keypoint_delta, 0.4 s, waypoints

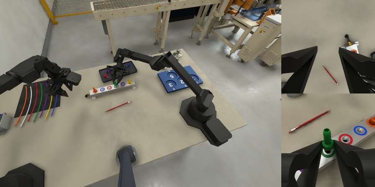R -161 603 501, -18 58 -80, -98 0 21, 19. L -368 503 355, 1 100 1, 14 -1 99, 38. Camera 657, 0 82 57, 100 0 0

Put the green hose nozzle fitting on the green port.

R500507500496501502505501500 L500500500
